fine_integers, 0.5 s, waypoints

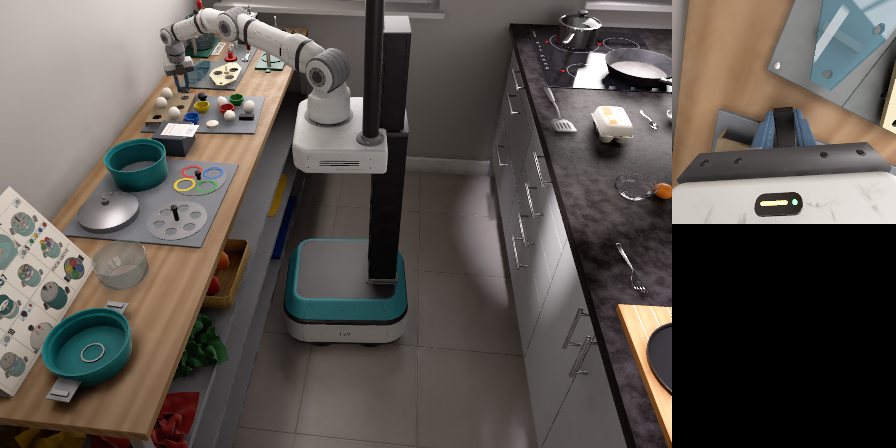R 678 -420 26, -1 0 -100, -90 -44 1, 25. Base. Camera -15 1662 1106, 3 -75 -66, -100 -3 -1
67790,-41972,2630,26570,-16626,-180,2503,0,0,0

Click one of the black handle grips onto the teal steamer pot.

67797,-42085,16716,26489,-16740,-123,29,5,0,-1
